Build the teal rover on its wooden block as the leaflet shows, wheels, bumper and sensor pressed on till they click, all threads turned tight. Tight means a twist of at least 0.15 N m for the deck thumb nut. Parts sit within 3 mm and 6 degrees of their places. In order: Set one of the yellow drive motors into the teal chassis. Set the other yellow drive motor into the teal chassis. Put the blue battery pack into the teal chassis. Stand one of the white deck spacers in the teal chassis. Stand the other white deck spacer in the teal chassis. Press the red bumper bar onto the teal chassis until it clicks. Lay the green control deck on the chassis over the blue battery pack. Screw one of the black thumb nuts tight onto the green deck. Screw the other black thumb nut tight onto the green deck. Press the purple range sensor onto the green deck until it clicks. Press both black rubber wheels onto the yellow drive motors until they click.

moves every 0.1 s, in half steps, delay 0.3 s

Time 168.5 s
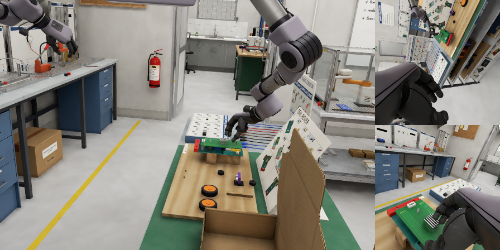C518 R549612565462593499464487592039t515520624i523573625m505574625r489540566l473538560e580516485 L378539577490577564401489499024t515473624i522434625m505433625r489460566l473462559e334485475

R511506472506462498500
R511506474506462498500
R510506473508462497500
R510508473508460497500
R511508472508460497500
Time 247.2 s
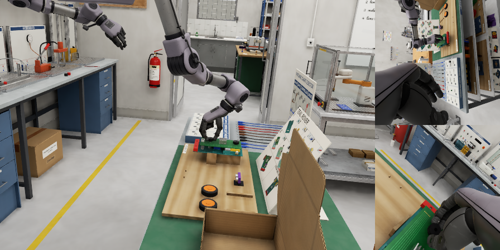C518 R529619576501600500400501506018t515529624i522563625m505562625r488542557l473539553e496536534 L412539683538577552428489569024t515473624i522434625m505433625r489460566l473462559e309485641

R498500501502572499500
R498500501502574499500
R498500501502574499500
R500500500502572499500t504518495i499492498r500501500l500501500
R500500500502572499500
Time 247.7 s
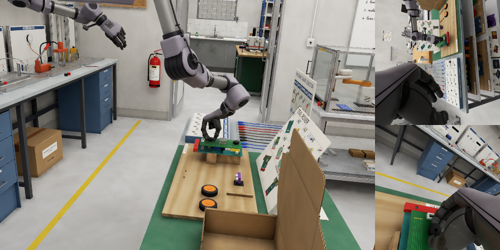C518 R529619576500600499426501567018t513529624i522562625m505562625r488542556l472539551e493535515 L412539683538577552428489569024t515473624i522434625m505433625r489460566l473462559e309485641

R500500500502574499500
R498500501500574500500
R498500501500574500500
R498500501500572497500
R500500500500572497500
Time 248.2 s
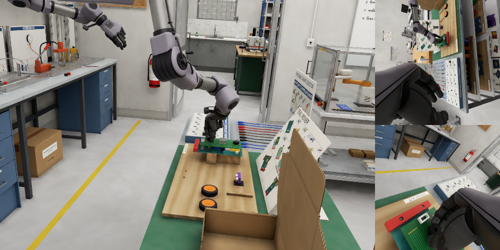C518 R529619576500600500484500599018t514529624i522563626m505562625r488543556l472540551e481535503 L412539683538577552428489569024t515473624i522434625m505433625r489460566l473462559e309485641

R500500500499574498500
R500500500499574498500
R498500501498574497500
R498500501498572497500
R500500503498574497500
